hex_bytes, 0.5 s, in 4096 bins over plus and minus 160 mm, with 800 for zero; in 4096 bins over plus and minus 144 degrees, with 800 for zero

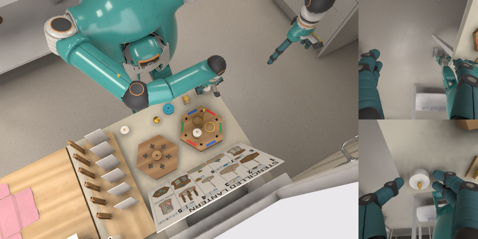R 91 1015 546, -6 98 17, -93 0 -36, 50, tips 0 -34 145, 12 33 147, -12 33 147. L 362 778 554, 0 100 0, -88 0 -47, 126, tips 0 75 145, 12 -74 147, -12 -74 147. Base. Camera 1885, -3 93 36, 100 3 0

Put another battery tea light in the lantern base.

800800800800800800B7B80086680180079A809800798801800800800800800800000800800800800800800800800800800800800
